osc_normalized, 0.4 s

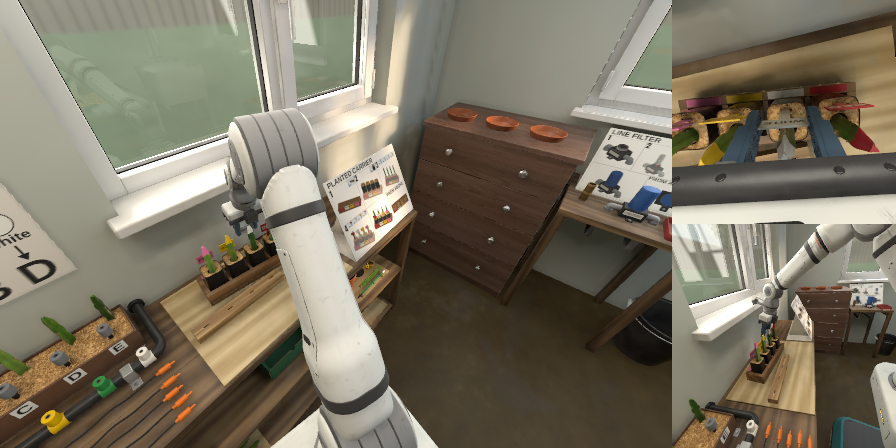R 687 -58 176, 29 3 -96, 9 -100 -1, 45. Camera -7 100 730, 63 -45 -64, -59 -81 0

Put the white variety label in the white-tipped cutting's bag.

[0.002, 0.000, -0.152, 0.000, 0.000, 0.000, 0.33]
